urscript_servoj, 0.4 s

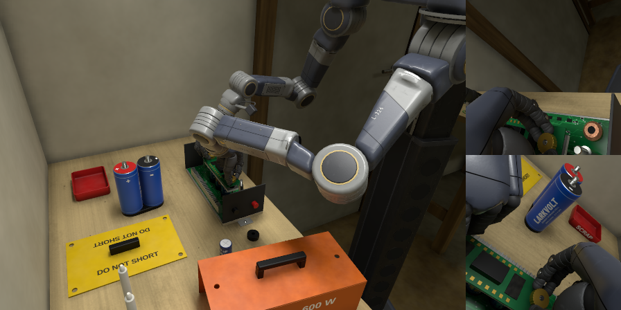R joints 57 26 -82 101 18 -68 12, 481 -129 95, -1 -1 -100, 95 31 -1, 16, tips 15 31 124, 24 62 124, 6 63 124, -10 40 60, -21 40 54. L joints 19 51 -71 66 84 -84 -83, 439 9 95, 0 1 -100, 52 85 1, 16, tips 15 -32 123, 23 -63 124, 5 -63 124, -10 -40 61, -21 -39 55. Torso joints 689. Base. Camera 563 734 611, -15 -85 -51, -99 16 3
servoj([1.0000, 0.4457, -1.4227, 1.7598, 0.3188, -1.1799, 0.2126]) # right
rq_move(212) # right
set_thumb([0.015, 0.031, 0.124]) # right
set_index([0.024, 0.062, 0.124]) # right
set_middle([0.006, 0.063, 0.124]) # right
set_ring([-0.010, 0.040, 0.060]) # right
set_little([-0.021, 0.040, 0.054]) # right
servoj([0.3374, 0.8939, -1.2397, 1.1595, 1.4623, -1.4615, -1.4535]) # left
rq_move(213) # left
set_thumb([0.015, -0.032, 0.123]) # left
set_index([0.023, -0.063, 0.124]) # left
set_middle([0.005, -0.063, 0.124]) # left
set_ring([-0.010, -0.040, 0.061]) # left
set_little([-0.021, -0.039, 0.055]) # left
set_torso([0.689])
set_base([0.000, 0.000, 0.0000])

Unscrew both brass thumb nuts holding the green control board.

servoj([0.9023, 0.8037, -1.4117, 1.4626, 1.2462, -1.1492, -0.8272]) # right
rq_move(247) # right
set_thumb([0.016, 0.040, 0.122]) # right
set_index([0.023, 0.060, 0.124]) # right
set_middle([0.006, 0.061, 0.124]) # right
set_ring([-0.010, 0.041, 0.057]) # right
set_little([-0.022, 0.042, 0.051]) # right
servoj([0.6405, 0.6174, -1.3330, 1.5933, 0.9097, -1.1593, -0.5273]) # left
rq_move(251) # left
set_thumb([0.017, -0.045, 0.119]) # left
set_index([0.022, -0.058, 0.122]) # left
set_middle([0.006, -0.058, 0.122]) # left
set_ring([-0.010, -0.040, 0.058]) # left
set_little([-0.021, -0.040, 0.052]) # left
set_base([0.000, 0.000, 0.0001])
